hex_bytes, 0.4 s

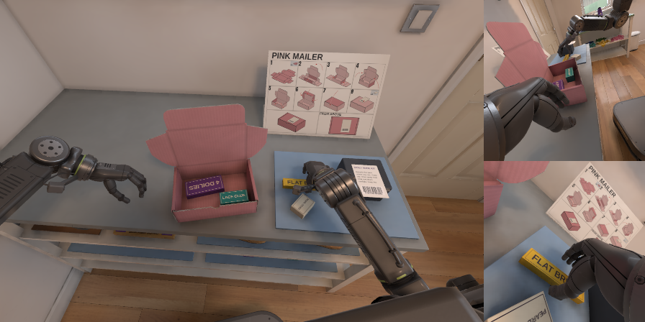R 203 573 392, -1 98 17, 9 -17 98, 52, tips 13 7 104, 17 72 105, 3 72 105, -11 72 102, -22 72 93. L -288 516 302, 27 92 -28, -89 13 -43, 25, tips 12 -21 105, 17 -58 105, 3 -59 105, -10 -59 102, -24 -61 91. Base. Head -11 50. Camera 623, 0 77 64, 100 0 0

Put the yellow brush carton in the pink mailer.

7F08078EE8697F3803597800800800800800800800800800800800800800800800800800800800800800AF4800800800800800800800800800800800800800800800800800800800800
